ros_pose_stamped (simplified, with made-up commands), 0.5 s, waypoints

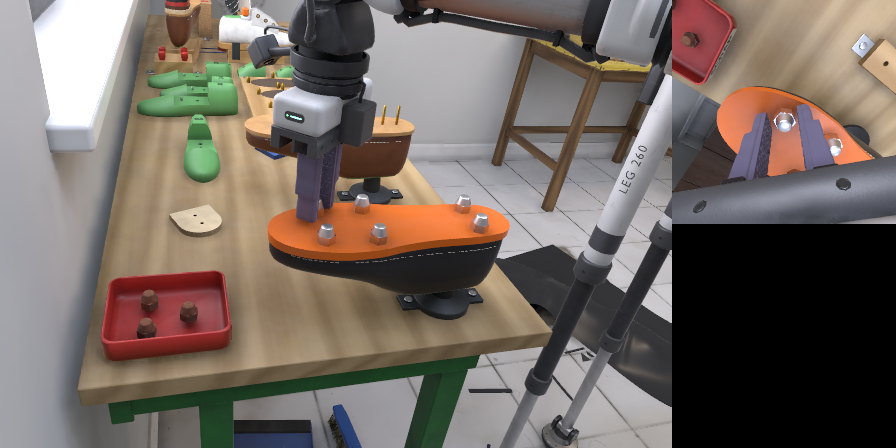R 730 -194 130, 1 0 -100, -88 -48 -1, 25. Camera 998 188 395, -52 -67 -53, -82 56 10
pose: {position: {x: 0.7296, y: -0.1943, z: 0.1297}, orientation: {x: -0.861, y: 0.509, z: -0.002, w: 0.004}}
gripper: {position: 0.0252}

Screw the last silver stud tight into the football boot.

pose: {position: {x: 0.7290, y: -0.1951, z: 0.1292}, orientation: {x: -0.999, y: -0.043, z: -0.004, w: 0.002}}
